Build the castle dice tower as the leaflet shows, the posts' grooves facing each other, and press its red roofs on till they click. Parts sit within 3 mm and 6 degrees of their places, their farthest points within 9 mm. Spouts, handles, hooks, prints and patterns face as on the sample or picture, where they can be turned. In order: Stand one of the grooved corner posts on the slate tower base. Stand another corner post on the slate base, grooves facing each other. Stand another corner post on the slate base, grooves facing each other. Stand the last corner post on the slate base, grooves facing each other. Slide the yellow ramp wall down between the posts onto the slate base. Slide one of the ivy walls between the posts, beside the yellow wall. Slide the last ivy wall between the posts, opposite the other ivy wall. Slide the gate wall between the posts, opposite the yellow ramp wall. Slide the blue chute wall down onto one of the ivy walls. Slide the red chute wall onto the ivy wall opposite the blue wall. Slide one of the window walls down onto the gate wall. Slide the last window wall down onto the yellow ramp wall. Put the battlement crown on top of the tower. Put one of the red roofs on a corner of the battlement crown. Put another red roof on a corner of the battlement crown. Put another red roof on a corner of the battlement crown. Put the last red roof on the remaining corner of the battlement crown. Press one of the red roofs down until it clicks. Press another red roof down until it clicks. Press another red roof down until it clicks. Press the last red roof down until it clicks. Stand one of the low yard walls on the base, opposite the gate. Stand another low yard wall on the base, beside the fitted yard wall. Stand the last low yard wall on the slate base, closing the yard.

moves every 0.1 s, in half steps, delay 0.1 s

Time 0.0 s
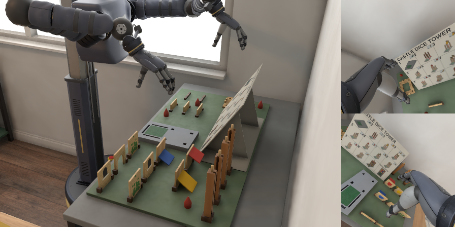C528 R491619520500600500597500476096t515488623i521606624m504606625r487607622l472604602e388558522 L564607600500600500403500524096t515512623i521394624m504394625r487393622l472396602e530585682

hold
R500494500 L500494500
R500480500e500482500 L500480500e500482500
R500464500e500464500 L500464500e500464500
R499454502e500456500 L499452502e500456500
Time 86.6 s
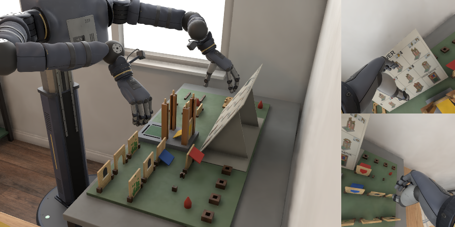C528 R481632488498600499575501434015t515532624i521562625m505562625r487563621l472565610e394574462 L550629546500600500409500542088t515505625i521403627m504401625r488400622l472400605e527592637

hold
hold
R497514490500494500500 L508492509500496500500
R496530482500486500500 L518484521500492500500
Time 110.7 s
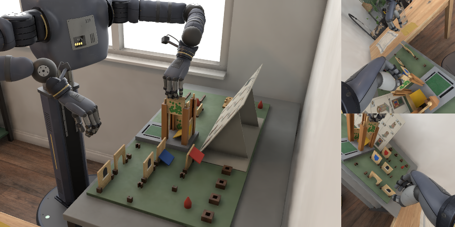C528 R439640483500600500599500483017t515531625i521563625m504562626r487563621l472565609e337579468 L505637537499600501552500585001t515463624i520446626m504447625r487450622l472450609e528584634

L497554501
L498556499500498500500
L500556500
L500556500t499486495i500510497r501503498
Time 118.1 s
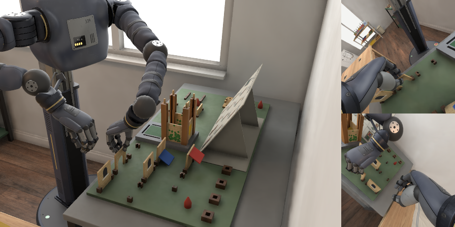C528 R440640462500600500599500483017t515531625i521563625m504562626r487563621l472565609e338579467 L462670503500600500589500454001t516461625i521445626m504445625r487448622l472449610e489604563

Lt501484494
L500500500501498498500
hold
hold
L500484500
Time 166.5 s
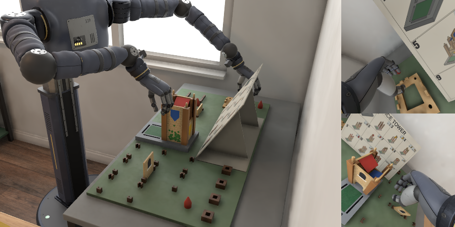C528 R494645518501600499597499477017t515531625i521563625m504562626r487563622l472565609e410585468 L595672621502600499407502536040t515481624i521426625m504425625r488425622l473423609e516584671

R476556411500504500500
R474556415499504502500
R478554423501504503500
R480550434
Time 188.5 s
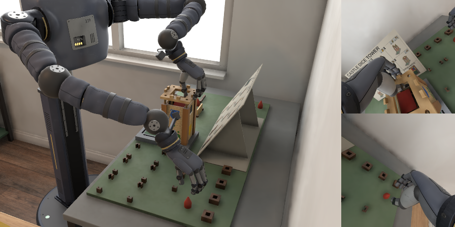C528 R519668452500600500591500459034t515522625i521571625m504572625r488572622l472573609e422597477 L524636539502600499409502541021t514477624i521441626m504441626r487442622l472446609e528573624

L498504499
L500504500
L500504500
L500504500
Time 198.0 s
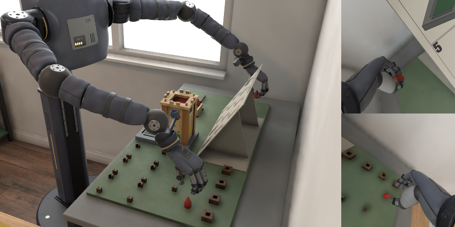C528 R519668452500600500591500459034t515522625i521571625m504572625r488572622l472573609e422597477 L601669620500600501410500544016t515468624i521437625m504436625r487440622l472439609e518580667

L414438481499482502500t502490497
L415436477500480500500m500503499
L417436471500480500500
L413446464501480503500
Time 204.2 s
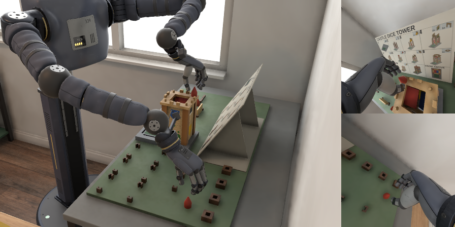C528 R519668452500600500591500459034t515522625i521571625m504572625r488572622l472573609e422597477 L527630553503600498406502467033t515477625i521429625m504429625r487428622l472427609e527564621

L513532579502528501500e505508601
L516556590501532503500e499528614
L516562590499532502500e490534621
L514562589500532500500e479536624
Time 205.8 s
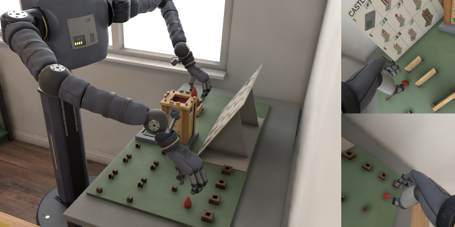C528 R519668453500600500591500459034t515522625i521571625m504572625r488572622l472573609e422597477 L537675624500600501416500554034t515477625i521428625m504428625r487428622l472426609e492579697

hold
hold
L501500498
hold
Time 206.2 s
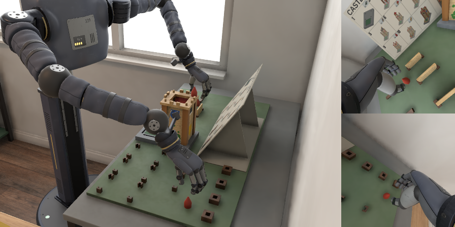C528 R519668452500600500591500459034t515522625i521571625m504572625r488572622l472573609e422597477 L537675624500600500416500554034t515477625i521428625m504428625r487428622l472426609e491579697

hold
hold
L500512500
L500526500
L501534498
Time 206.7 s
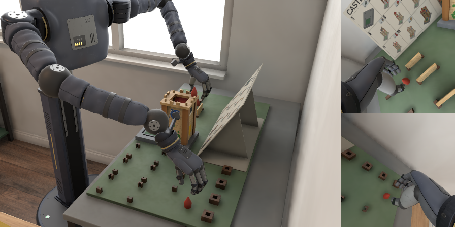C528 R519668452500600500591500459034t515522625i521571625m504572625r488572622l472573609e422597477 L537678624500600500416500554034t515477625i521428625m504428625r487428622l472426609e493579696

L501536498
L500532500
L497524501
L498514499
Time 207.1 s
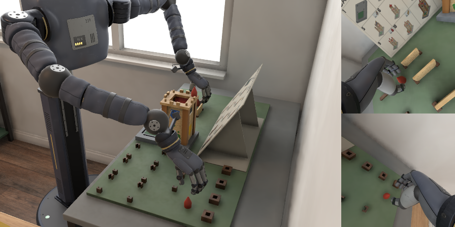C528 R519668452500600500591500459034t515522625i521571625m504572625r488572622l472573609e422597477 L537685624500600500416500554034t515477625i521428625m504428625r487428622l472426609e498581692

hold
hold
Lt500494500i500504500m500504500r500505500l500505500
Li500505500m500505500
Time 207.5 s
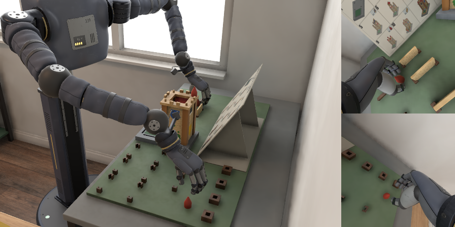C528 R519668452500600500591500459034t515522625i521571625m504572625r488572622l472573609e422597477 L537686624500600500416500554029t515474625i521431626m504430625r487431622l472429609e499581691

Lt500494500i500505500m500505500r500506500l500505500
Lt500495500i500505500m500505500r500505500l500505500
Li500505500m500505500l500505500
Lt501492498i500504499m500502500l500503500
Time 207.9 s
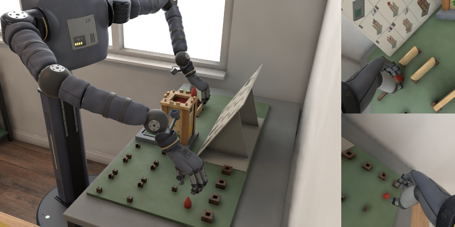C528 R519668452500600500591500459034t515522625i521571625m504572625r488572622l472573609e422597477 L537686624500600500416500554020t515470625i521435626m504436625r487437622l472434609e499581691

Lt502484495i500507498m500503499r500504500l500504500
Li499507497
Lt501489496i499507498
Lt500490497i499508498m501505498r500502500l500502500
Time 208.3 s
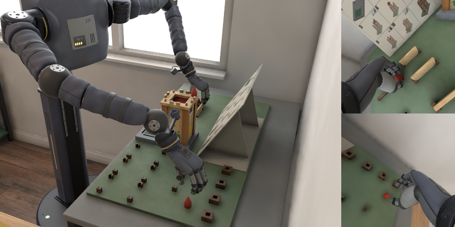C528 R519668452500600500591500459034t515522625i521571625m504572625r488572622l472573609e422597477 L537686624500600500416500554017t515467624i521435625m504435626r487440622l472438609e499581691

Lt500491497
L500496500
L500484500i500507498
L497468497
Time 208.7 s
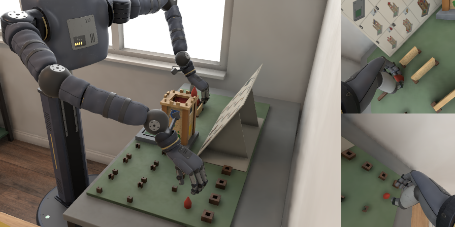C528 R519668452500600500591500459034t515522625i521571625m504572625r488572622l472573609e422597477 L537684624500600500416500554017t515468624i521436625m504436625r487441622l472439609e498581692

L491450484500506500500m500504499
L484438467498514499500
L475436449500520500500
L467438436499524502500
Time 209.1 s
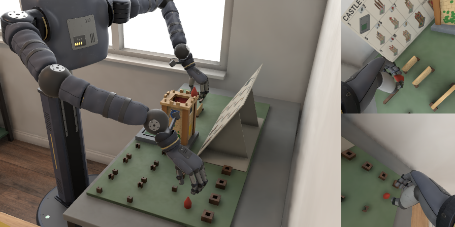C528 R519668453500600500591500459034t515522625i521571625m504572625r488572622l472573609e422597477 L533670615500600500423500564017t515468624i521436625m504436626r487442622l472439609e493579696

L465440429499528502500
L464440426500528500500
L465440424500528500500t502491498
L465440424500528500500
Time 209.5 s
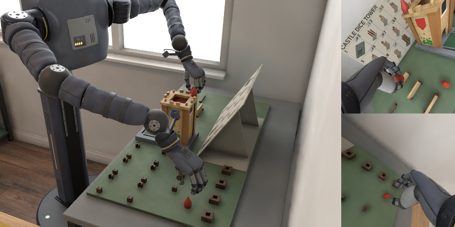C528 R519668453500600500591500459034t515522625i521571625m504572625r488572622l472573609e422597477 L525657599500600500438500579017t515468624i521436625m504436626r487442622l472439609e497579693

L462440426500528500500
L464440426500530500500t501491498i499505499
L464440426500530500500t501492498
L465440424499528502500m500503499
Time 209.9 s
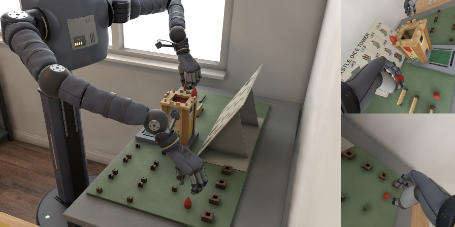C528 R519668452500600500591500459034t515522625i521571625m504572625r488572622l472573609e422597477 L518645584500600500455500589017t515468624i521436626m504436625r487442622l472439609e506580685

L463440424499528502500t500493499i500504499
L465444424498528499500t500494499m500502499
L465456429498528499500t500495499
L468470434500526500500t500496499i500503499e540488431
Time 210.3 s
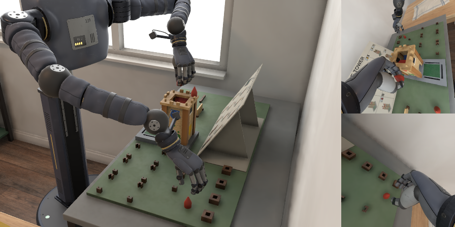C528 R519668452500600500591500459034t515522625i521571625m504572625r488572622l472573609e422597477 L511633567500600500476500597018t515469625i521436626m504436625r487442622l472439609e517579671

L475486451500518500500t500497499i500502499e531492447
L485498470500510500500m500501499e517498468
L494502487t500497499i500501500e505500485
L499500497497502501500t500495499i500502500e501500498
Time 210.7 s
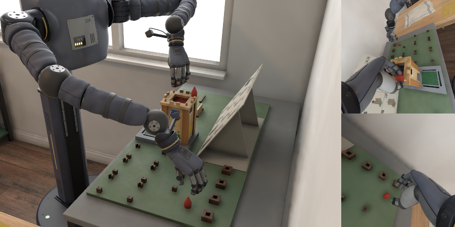C528 R519668452500600500591500459034t515522625i521571625m504572625r488572622l472573609e422597477 L507631560500600500485500599019t515469625i521436625m504436625r487442622l472439609e521577662

Lt501492498i499504499m500502499e499500502
L499500502500500500500t501491498i499505499
Lt501492498m500503500
hold
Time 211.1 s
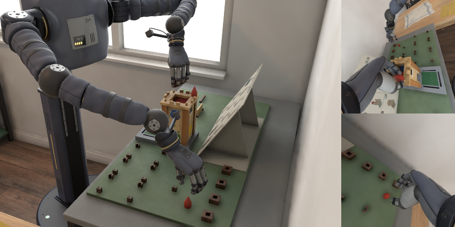C528 R519668452500600500591500459034t515522625i521571625m504572625r488572622l472573609e422597477 L507631560500600500485500599018t515468624i521436626m504436625r487442622l472439609e521577662

Lt500494498m501503499
Lt500495499i500504499
Lt500496499m500502499
Li500503499
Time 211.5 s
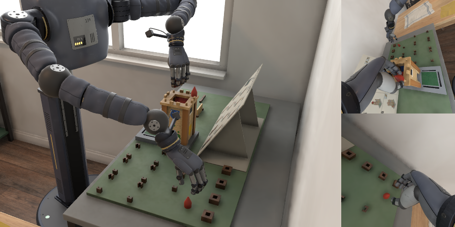C528 R519668452500600500591500459034t515522625i521571625m504572625r488572622l472573609e422597477 L507631560500600500485500599018t515469625i521436626m504436625r487442622l472439609e521577662

hold
L499506502497500501500
L499514504
L499516504497500501500
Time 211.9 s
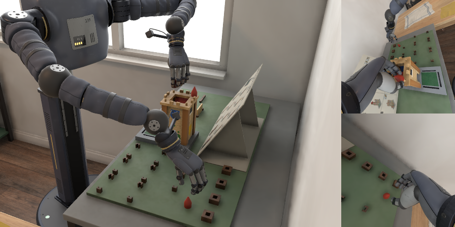C528 R519668452500600500591500459034t515522625i521571625m504572625r488572622l472573609e422597477 L507633560499600499485501599018t515469625i521436626m503436625r487442622l472439609e521578663

L499514502497500501500
L500510500
L500506500
L498504499
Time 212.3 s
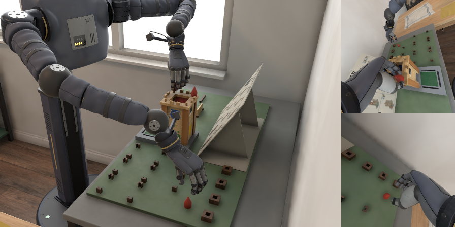C528 R519668452500600500591500459034t515522625i521571625m504572625r488572622l472573609e422597477 L507635560499600498485502599018t515469625i521436626m503436625r487442622l472439609e520579664

L498504499
L500504500
L500504500
L500508500
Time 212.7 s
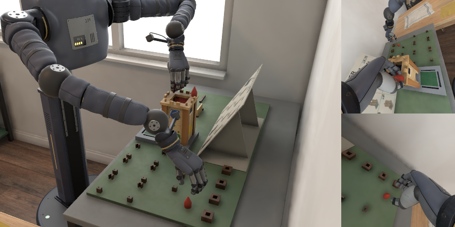C528 R519668452500600500591500459034t515522625i521571625m504572625r488572622l472573609e422597477 L507636560499600498485502599018t515469625i521436626m503436625r487442622l472439609e520579664

L500510500
L500506500
hold
L499504502
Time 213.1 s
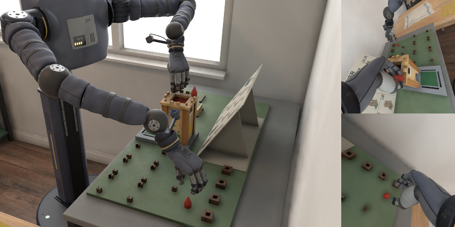C528 R519668452500600500591500459034t515522625i521571625m504572625r488572622l472573609e422597477 L507637560499600497486503599018t515469625i521436626m503436625r487442621l472439609e520580664

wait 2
Lt500497500i500502500m500501500
Lt501500500i500501500m500501500
R500500500 Lt500501500i500498500m500498500r500498500l500498500
Lt500503500i500497500m500497500r500497500l500497500
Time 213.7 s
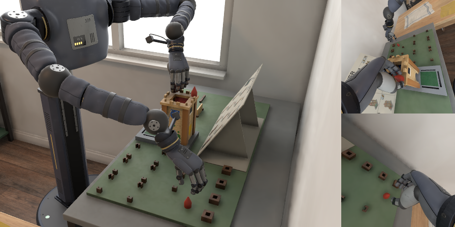C528 R519668452500600500591500459034t515522625i521571625m504572625r488572622l472573609e422597477 L507637560499600497486503599019t515470625i521436626m503436625r487442621l472439609e520580664

Lt500504500i500496500m500495500r500495500l500495500
Lt500507500i500494500m500494500r500488501l500491500
Li500496500m500496500r500487501l500490500
Lr500488501
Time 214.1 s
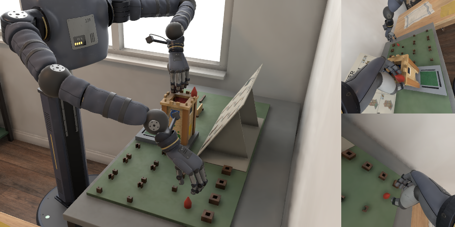C528 R519668453500600500591500459034t515522625i521571625m504572625r488572622l472573609e422597477 L507638560499600498485502599032t515477625i521430626m503429625r487432622l472430609e520580664

Lr500496500
Lm501500500
Lr500501500
Lt500499500r500501500
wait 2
L500484500
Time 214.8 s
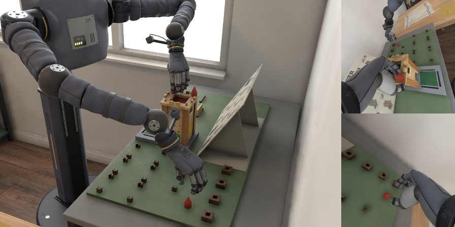C528 R519668452500600500591500459034t515522625i521571625m504572625r488572622l472573609e422597477 L507638560499600498485502599033t515477625i521429626m504429625r487428622l472426609e520580664

L500468500
L499450502
L497440509500504500500
L493458540500514500500
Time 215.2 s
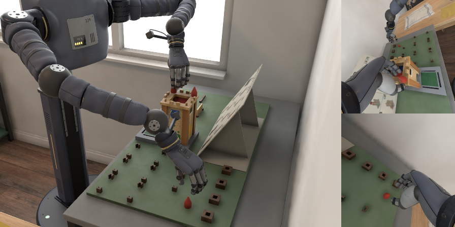C528 R519668452500600500591500459034t515522625i521571625m504572625r488572622l472573609e422597477 L506628561499600498487502599033t515477625i521429626m504429625r487428622l472426609e520577665

L487492568500524500500t500501500
L486534571500524500500
L489568562503520499500
L491584552503518499500
